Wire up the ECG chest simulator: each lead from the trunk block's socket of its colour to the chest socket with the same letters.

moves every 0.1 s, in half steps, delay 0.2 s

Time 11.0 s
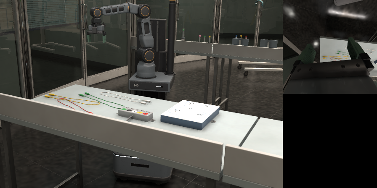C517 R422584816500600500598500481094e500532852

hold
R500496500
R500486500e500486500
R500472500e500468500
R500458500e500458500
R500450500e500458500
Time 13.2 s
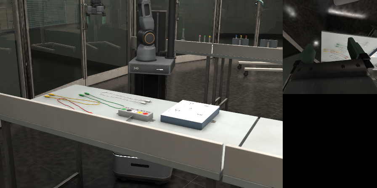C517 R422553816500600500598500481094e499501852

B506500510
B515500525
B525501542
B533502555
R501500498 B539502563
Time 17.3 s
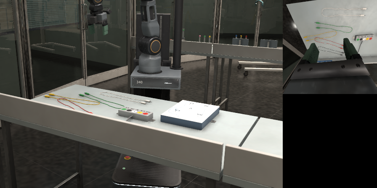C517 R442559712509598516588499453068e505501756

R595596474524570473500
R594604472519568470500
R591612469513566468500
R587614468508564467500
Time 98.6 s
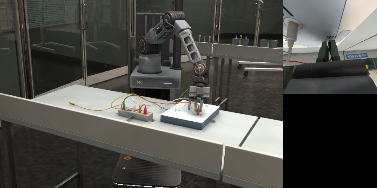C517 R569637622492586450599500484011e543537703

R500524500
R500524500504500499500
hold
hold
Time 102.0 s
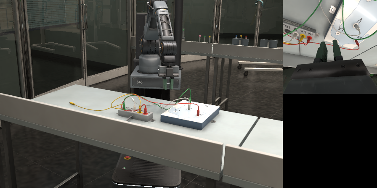C517 R526616645501600493599500515026e517515716

R355500553537476509500
R352500552536476512500
R352500552536476514500
R352500550537476515500
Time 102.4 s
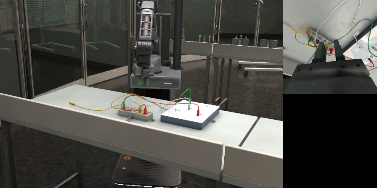C517 R494616656494598520595500533026e506516714

R350498550535474518500
R350496550534474520500
R350496550532476521500
R349498548532476521500
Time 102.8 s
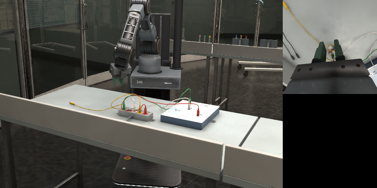C517 R462615667476588541587500550026e495521712

R349500546531474523500
R351506546531474525500
R360518543530476528500
R375540538528476528500
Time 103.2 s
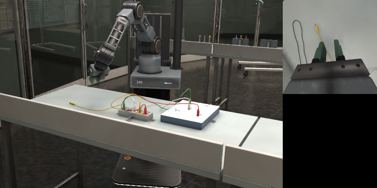C517 R433615676458574552577500563026e487525710

R398564530523478525500
R431586520515482519500
R459592508509488512500
R480586503
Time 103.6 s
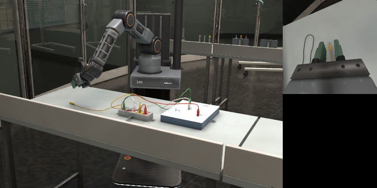C517 R409626684437554556566500575026e475536707

R492568502
R498540500
R500518500
hold
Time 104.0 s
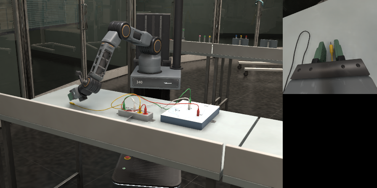C517 R405643685433550555564500577026e469552701

R500502500
hold
hold
R500512500
R500524498500502502500
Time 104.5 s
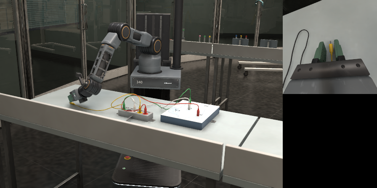C517 R405644684433551555563500577026e469552701

R500526498
R500520500
hold
R500506500500500498474
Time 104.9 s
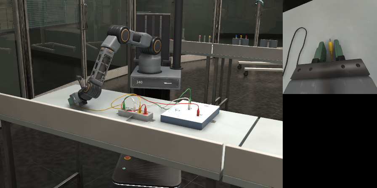C517 R405648684433550556564500577026e469557700

hold
hold
hold
hold
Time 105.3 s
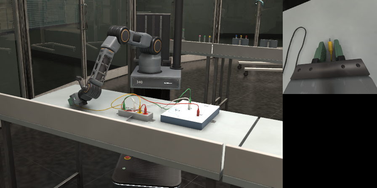C517 R405648684434550556564500577023e469557700

hold
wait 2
R498500500
R498490500
R502464500
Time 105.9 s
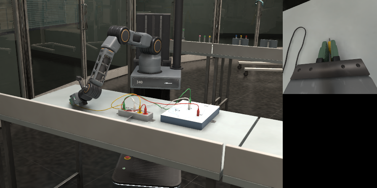C517 R405648684434550556564500577010e469557700

R510438498497504497500
R527418493492508492500
R547408488488512486500
R570412482483518482500
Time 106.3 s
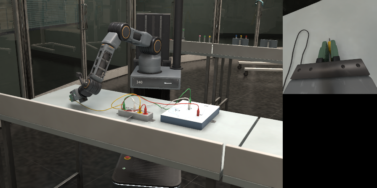C517 R407639684436553556565500576010e472546703

R591424475478524477500
R609444466473526474500
R622462461471526474500
R628482459469526477500
